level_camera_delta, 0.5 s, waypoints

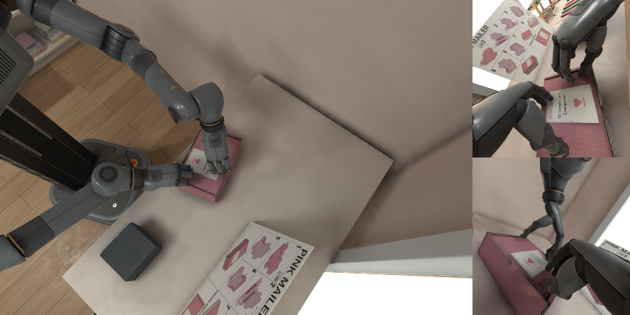R -148 792 266, 46 87 16, 88 -47 3, 13, tips 17 34 123, 25 63 124, 6 62 125, -13 40 67. L -58 783 331, 4 98 21, -18 -20 96, 85, tips 17 3 124, 28 -99 124, 6 -97 125, -17 -96 121. Base. Camera 878, 1 92 38, 100 -1 0

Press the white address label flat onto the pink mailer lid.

R501508499500500501513t498487503i500500501m500500500r500500499 L468505517502500501498t500499500i500503500m500499500r500500500 B500500500
